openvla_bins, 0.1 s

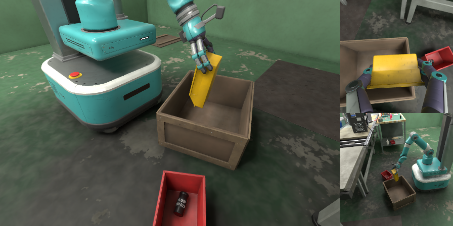R 118 -146 484, 50 81 29, -43 53 -73, 74, tips 0 -46 122, 10 42 123, -10 42 123. Camera 540, 0 -77 -63

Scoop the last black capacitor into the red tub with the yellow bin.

127 140 113 126 140 135 143 128 128 128 128 128 128 128 128 128
